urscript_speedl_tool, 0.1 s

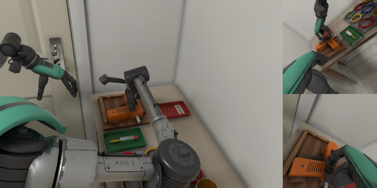R -19 600 757, -1 100 -1, -2 1 100, 20, tips 16 30 124, 23 63 124, 7 66 125, -10 43 56, -22 42 51. L -278 530 718, 0 100 0, -97 0 -25, 96, tips 15 12 123, 21 -106 124, 4 -106 125, -13 -107 122, -28 -104 102. Base. Camera 659, 2 58 81, 100 -3 0

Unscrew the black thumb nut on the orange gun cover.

speedl(in_tool([0.000, 0.000, 0.000, 0.00, 0.00, 0.00]), a=5) # right
rq_move(195) # right
set_thumb([-0.002, -0.013, 0.002]) # right
set_index([0.001, 0.010, -0.002]) # right
set_middle([0.004, 0.009, 0.001]) # right
set_ring([0.000, 0.000, 0.000]) # right
set_little([0.000, 0.000, 0.000]) # right
speedl(in_tool([0.000, 0.000, 0.000, 0.00, 0.00, 0.00]), a=5) # left
rq_move(0) # left
set_thumb([0.000, 0.000, 0.000]) # left
set_index([0.000, 0.000, 0.000]) # left
set_middle([0.000, 0.000, 0.000]) # left
set_ring([0.000, 0.000, 0.000]) # left
set_little([0.000, 0.000, 0.000]) # left
set_base([0.000, 0.000, 0.00])
